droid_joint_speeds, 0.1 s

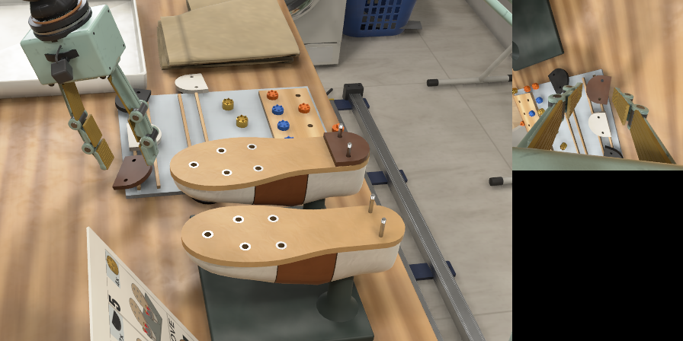R joints 19 48 78 -2 73 -85, 789 -280 922, -32 7 -94, 87 -38 -32, 71. Torso joints 45. Base. Camera 818 810 1737, -17 -77 -62, -98 18 5

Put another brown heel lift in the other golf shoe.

[0.00, 0.05, 0.03, -0.02, -0.06, -0.02, 0.60, 0.000, 0.000, 0.000, 0.00]
